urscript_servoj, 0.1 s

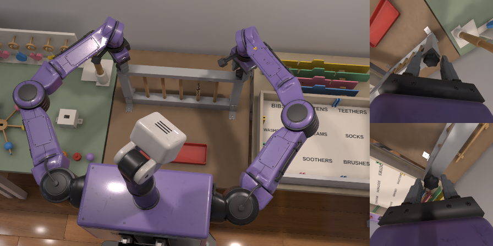R joints 109 36 60 74 83 92 -128, 605 -247 300, 0 0 -100, 75 66 0, 48. L joints 94 35 83 75 61 106 138, 597 197 298, -1 0 -100, 75 66 -1, 48. Torso joints 810. Base. Camera -187 -130 1648, 39 4 -92, 10 -99 -1
servoj([1.9041, 0.6275, 1.0439, 1.2890, 1.4507, 1.6059, -2.2271]) # right
rq_move(124) # right
servoj([1.6484, 0.6143, 1.4561, 1.3173, 1.0722, 1.8439, 2.4011]) # left
rq_move(124) # left
set_torso([0.810])
set_base([0.000, 0.000, 0.0000])

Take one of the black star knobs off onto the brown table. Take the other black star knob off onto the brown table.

servoj([1.8949, 0.6341, 1.0588, 1.2958, 1.4344, 1.6111, -1.5785]) # right
servoj([1.6904, 0.6108, 1.3933, 1.3224, 1.1315, 1.8022, 1.7789]) # left
set_base([0.000, 0.000, 0.0001])
